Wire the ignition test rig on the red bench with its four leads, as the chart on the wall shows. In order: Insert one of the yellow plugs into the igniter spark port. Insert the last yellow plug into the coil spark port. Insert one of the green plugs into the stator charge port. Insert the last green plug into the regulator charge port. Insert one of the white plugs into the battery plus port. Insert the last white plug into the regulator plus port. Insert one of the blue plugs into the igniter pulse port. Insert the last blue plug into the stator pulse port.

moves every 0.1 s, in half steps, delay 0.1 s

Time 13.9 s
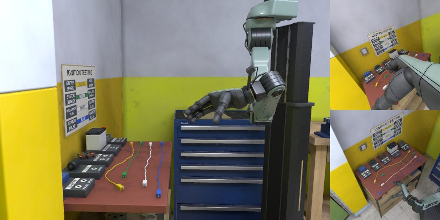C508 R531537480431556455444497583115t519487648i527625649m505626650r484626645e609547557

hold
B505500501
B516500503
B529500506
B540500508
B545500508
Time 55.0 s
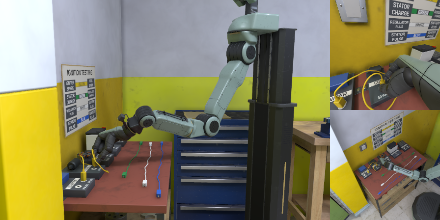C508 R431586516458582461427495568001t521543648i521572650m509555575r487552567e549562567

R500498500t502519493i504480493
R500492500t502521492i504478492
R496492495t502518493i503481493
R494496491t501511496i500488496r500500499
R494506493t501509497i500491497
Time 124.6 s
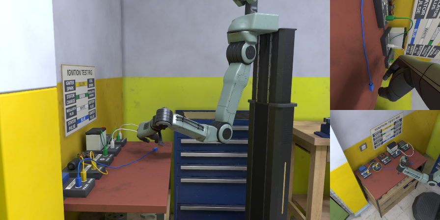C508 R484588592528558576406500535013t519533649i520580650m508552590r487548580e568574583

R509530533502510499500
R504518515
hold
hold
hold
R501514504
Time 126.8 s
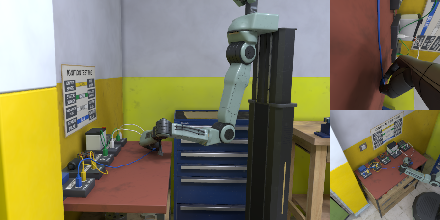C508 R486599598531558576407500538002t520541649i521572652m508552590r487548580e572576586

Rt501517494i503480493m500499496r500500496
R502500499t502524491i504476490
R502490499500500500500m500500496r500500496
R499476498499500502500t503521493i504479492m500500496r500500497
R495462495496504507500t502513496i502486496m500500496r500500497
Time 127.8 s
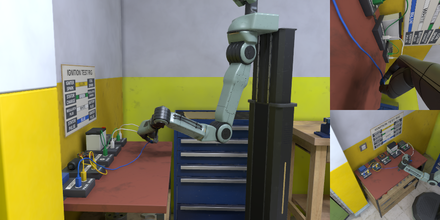C508 R482585594527571565413490548000t519542649i522570651m508552579r487549570e565573583

R466466466480516526500m500501498r500501498
R461470465481514528500
R459476464481514528500
R458480462481514528500t503513496i502487496m500501499r500501499
R460482461480514526500t503515495i502485495
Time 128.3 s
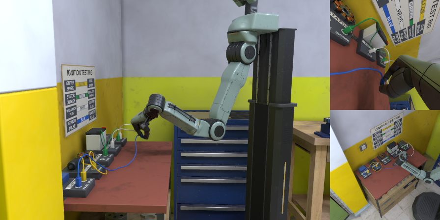C508 R469577582512589544427478564001t519542649i522570651m508553576r487551568e555568577

R463486462480516526500t503518494i502483493
R467490463480518526500t503520493i503481492
R469492461480516524500t504522492i504479492
R467494461480516524500t504524491i504477491
R467496461480516526500t504521493i503480493
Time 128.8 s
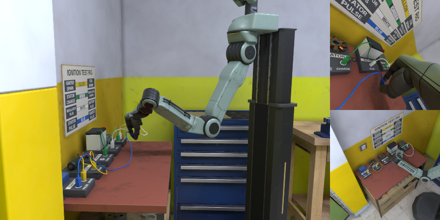C508 R460575571497596527442476578000t520542648i522570650m508554576r487551567e549564572

R465498462480516526500t504522492i504477491
R463498462480516526500t504523492i504476491
R463500462480516526500t504521493i503478492
R462502461481516528500t504523492i502476491
R462506461481516528500i504477491
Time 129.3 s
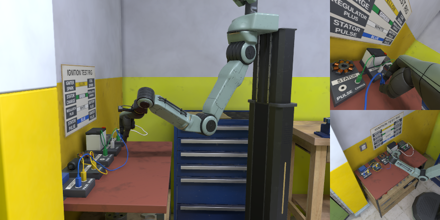C508 R449575560476596511461480590000t520542649i522570651m508554576r487551567e545561568

R464508460480516526500t504524491
R465510462480516526500
R463516464480514526500t504521493i503480492
R464522466480514526500t505522492i504478491
R467526470482514526500t505524491i504477491
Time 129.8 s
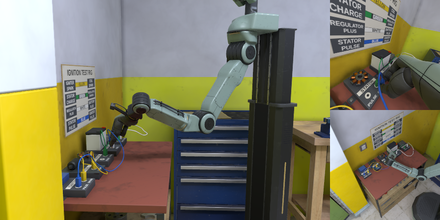C508 R437578548453588499480490597001t520542649i521570651m508554576r487551567e543558565

R475530478486510518500
R484530488491506511500t502524491i504476490
R493518496
Rt502521493i504479492
Rt502514496i503485495
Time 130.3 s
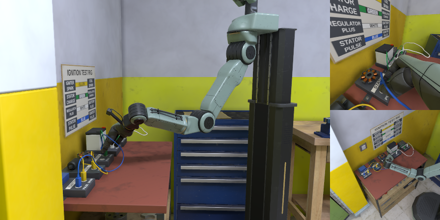C508 R432584544443582495488497599000t519542649i521570651m508554576r487551567e542557564

Rt502511497i502488496
hold
hold
R501508502498500501500
R501516502
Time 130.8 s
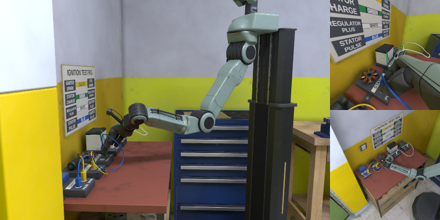C508 R432584544443582495487498599001t518541649i521570651m508554576r487551567e543557564

R500516500498500501500
R500512500
R500512500
R500512500
R499514498t502513496i502487496
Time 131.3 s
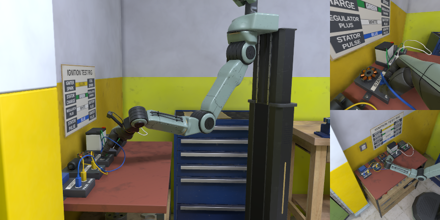C508 R432588544442581494488499599001t519541649i521570650m508554576r487551567e543558565

R499518498t502515495i503484495
Rt502518495i503482494
Rt502520493i503480492
Rt502522492i503478491
Rt502524491i504476490
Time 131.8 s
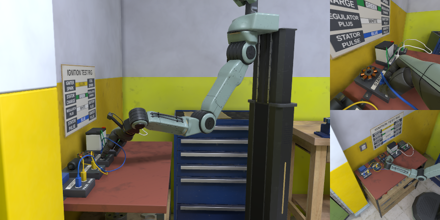C508 R432589544442581494488499599001t519542649i522569650m508554576r487551567e543558565

hold
R498512501t503526490i505474489
R498518501t503528489i504472487
R499526498
R501532498
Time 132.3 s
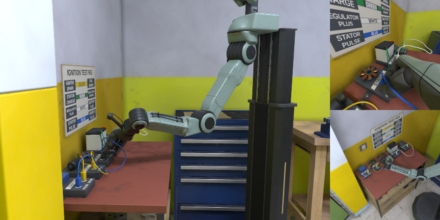C508 R432589544441581494488499599000t519542649i521569650m508554576r487551567e543558564

R499538498
R499538498
R501542498503500495500
R501544498
hold
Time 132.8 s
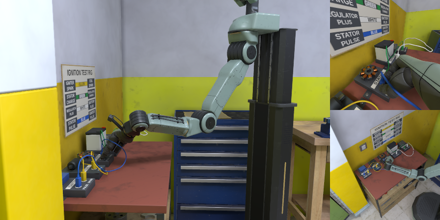C508 R432590544440580494488498599000t521543648i521570650m508554576r487551567e543558564

hold
R500522500
R500504500
R498498501
R500496500
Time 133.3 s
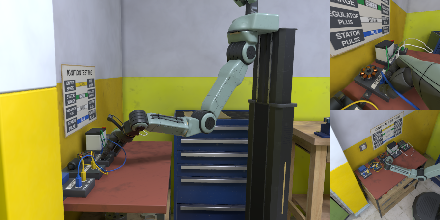C508 R432590544442581494488498599000t520543648i521570650m508554576r487551567e543558564

R502496499
hold
hold
R502500499t503524491i505475490m500500501r500500501
R502504499t502508497i502490496m500501504r500498505
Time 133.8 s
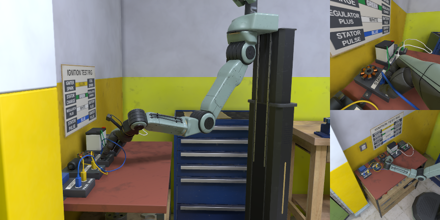C508 R432590544443582495488498599000t519543648i525570651m508554576r487551567e543558564

Rt500490500i496508499m500498510r500497508
Rt500483501i491516499m500499508r500499507
Rt501482501i495516500m500500507r500499507
R502498499t500490500i496511500m500500506r500500505
R509488504t500497500i497509500m500499504
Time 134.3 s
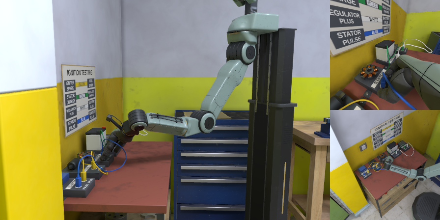C508 R432590543443582494487498599022t520526649i520582650m508553587r487548578e543557564

R521474507i497508500m500500502
R531458508t500501500
R541448505i500499500
R556444501i500496500
R570444497
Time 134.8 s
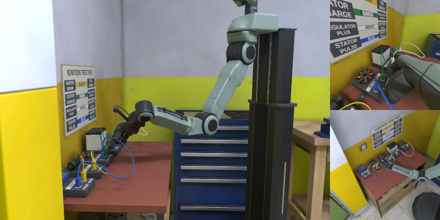C508 R442578544443582494488498599025t520527648i519588650m508553589r487549579e549562566

R580448497i500498500
R584452496
R579462495
R571468495i500499500
R555476495
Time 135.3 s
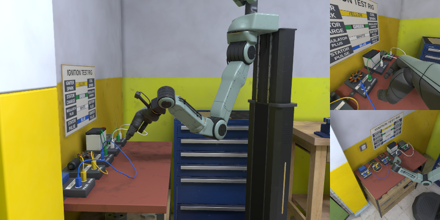C508 R464566544442581494487498599024t520527648i519586650m508553589r487549579e559567566

R541484497
R522490498
hold
hold
hold
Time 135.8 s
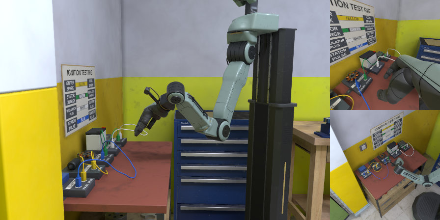C508 R469563543443582494488498599024t520527648i520586650m508553589r487549579e561567566

hold
hold
hold
hold
hold
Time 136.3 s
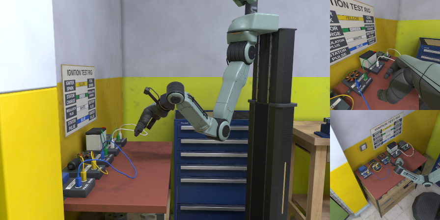C508 R469564543443582495488498599024t520527648i520586650m508553589r487549579e561567566

hold
hold
hold
hold
hold
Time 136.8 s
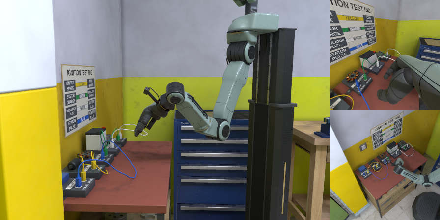C508 R469564543443582495488498599024t520527648i520586650m508553589r487549579e561567566

done
